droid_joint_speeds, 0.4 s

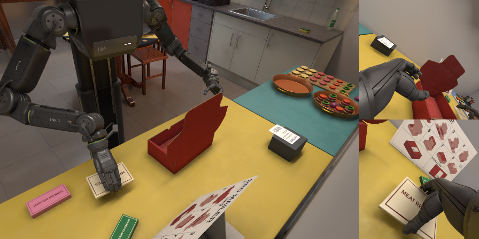R joints 11 44 -34 111 13 -65 50, 480 -242 58, 3 -1 -100, 100 -9 3, 81, tips 12 -15 101, 18 89 104, 3 89 105, -10 88 102, -23 84 87. L joints -27 40 14 97 140 -46 -16, 406 314 159, 24 -97 -7, -97 -24 1, 39, tips 12 -13 105, 18 -65 105, 4 -66 106, -10 -66 102, -23 -68 92. Torso joints 806. Base. Camera 979 -444 718, -56 56 -61, 66 75 8

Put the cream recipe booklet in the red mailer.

[0.15, -0.09, -0.03, 0.26, 0.02, -0.40, 0.00, 0.06, 0.000, 0.000, 0.000, 0.000, 0.000, 0.000, 0.000, 0.000, 0.000, 0.000, 0.000, 0.000, 0.000, 0.000, 0.000, 0.00, 0.00, 0.00, 0.00, 0.00, 0.00, 0.00, 0.51, 0.000, 0.000, 0.000, 0.000, 0.000, 0.000, 0.000, 0.000, 0.000, 0.000, 0.000, 0.000, 0.000, 0.000, 0.000, 0.000, 0.000, 0.000, 0.000]
